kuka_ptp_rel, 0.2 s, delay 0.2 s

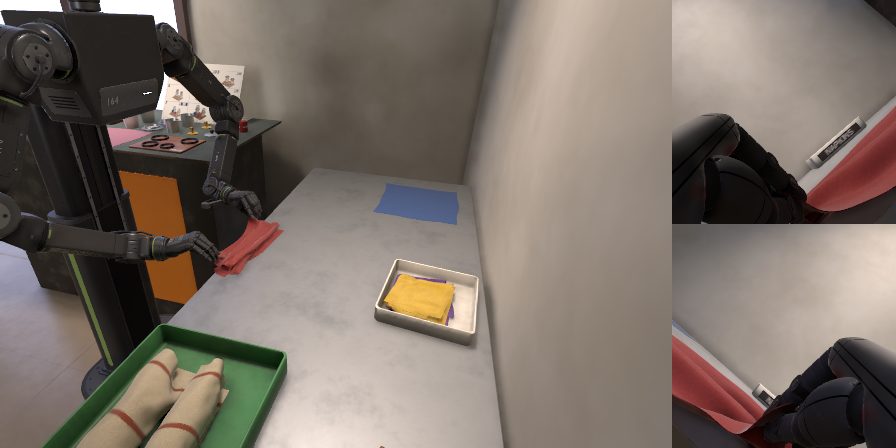R joints -7 34 -63 91 -110 -49 133, 345 -76 828, 73 28 -62, 58 23 78, 0, tips 11 36 105, 17 43 106, 2 40 106, -11 38 102, -23 40 92. L joints 18 48 -98 91 -95 -68 141, 346 153 829, 72 -31 -63, -57 25 -78, 0, tips 10 -34 105, 17 -40 105, 2 -38 105, -11 -38 102, -23 -40 92. Torso joints 852. Base. Camera 858 -811 1383, -21 85 -48, 97 25 3

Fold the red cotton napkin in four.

R: PTP_REL {A1 -2.50, A2 0.70, A3 4.54, A4 6.58, A5 6.29, A6 3.47, A7 -7.77}
L: PTP_REL {A1 1.43, A2 2.64, A3 1.61, A4 6.40, A5 4.36, A6 2.62, A7 -5.05}
